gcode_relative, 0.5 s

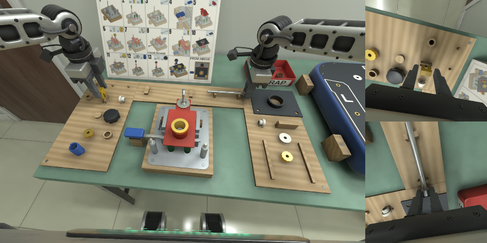R 527 -214 24, 0 0 -100, 100 -6 0, 17. L 501 290 51, -1 0 -100, 100 -7 0, 36. Base. Head 2 55. Camera 112 2 432, 57 2 -82, 3 -100 0

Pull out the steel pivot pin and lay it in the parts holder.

T1 G91 G1 X-0.1 Y-0.3 Z-2.0 A0.0 B0.0 C0.0 S0.0
T2 G91 G1 X0.2 Y-0.5 Z29.4
